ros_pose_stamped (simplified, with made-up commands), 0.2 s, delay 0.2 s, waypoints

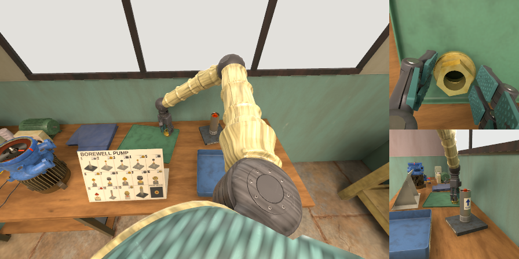R 707 -592 51, -1 0 -100, 99 14 -1, 54. Base. Head -55 45. Camera 97 -68 848, 40 -58 -71, -82 -57 0
pose: {position: {x: 0.7068, y: -0.5917, z: 0.0511}, orientation: {x: -0.656, y: -0.754, z: 0.003, w: 0.003}}
gripper: {position: 0.0543}
base: {forward: 0.0000, left: 0.0000, turn_left: 0.000}
head: {pan: -0.962, tilt: 0.792}

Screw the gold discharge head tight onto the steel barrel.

pose: {position: {x: 0.7065, y: -0.5926, z: 0.0504}, orientation: {x: -0.656, y: -0.754, z: 0.003, w: 0.001}}
gripper: {position: 0.0323}
base: {forward: 0.0001, left: 0.0000, turn_left: 0.001}
head: {pan: -0.947, tilt: 0.789}
